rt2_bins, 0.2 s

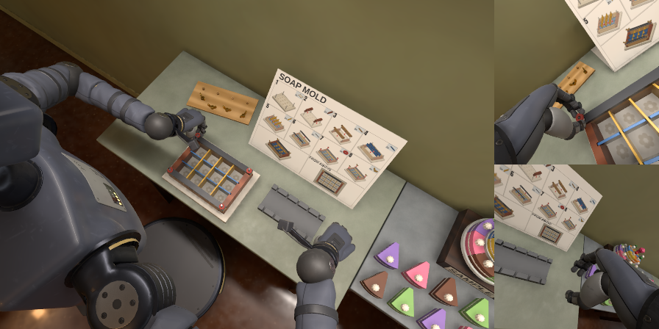R 440 -372 198, -1 0 -100, 100 -1 -1, 36, tips 15 21 125, 24 72 126, 6 72 126, -10 40 66, -21 39 59. L 412 143 96, 1 0 -100, -97 -23 -1, 9, tips 15 -33 125, 24 -56 126, 7 -57 125, -10 -43 56, -22 -42 51. Base. Camera 200 -334 1054, 25 28 -93, 75 -66 1

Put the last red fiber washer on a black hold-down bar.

0 128 128 128 128 128 128 160 128 128 128 128 128 128 128 128 128 128 128 128 128 128 128 128 128 126 128 128 128 255 128 128 128 128 128 128 128 128 128 128 128 128 128 128 128 128 128 128
